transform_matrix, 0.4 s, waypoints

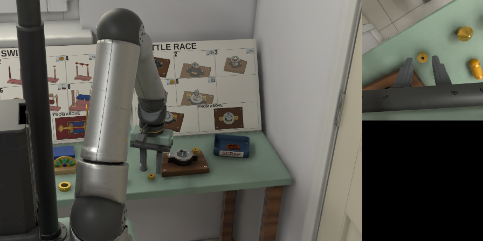R 225 402 39, 0 0 -100, -91 41 0, 32. Camera -40 -990 995, 21 85 -49, 98 -22 4
matrix: -0.406 -0.914 0.004 0.225 -0.914 0.406 -0.001 0.402 -0.001 -0.004 -1.000 0.039; gripper: 0.032

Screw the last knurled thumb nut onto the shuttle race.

matrix: -0.381 -0.924 0.004 0.225 -0.924 0.381 -0.001 0.402 0.000 -0.004 -1.000 0.035
